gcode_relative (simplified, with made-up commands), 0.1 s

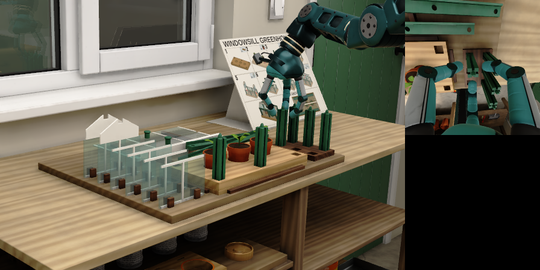R 392 -488 1028, -3 -12 -99, -94 -33 7, 41, tips 0 -29 152, 25 15 152, -25 14 152. Base. Camera 534 1150 1380, 4 -97 -25, -100 -5 3

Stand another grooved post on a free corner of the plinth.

G91 G1 X-0.6 Y-0.6 Z-0.7 A0.0 B0.0 C0.0 S41.1
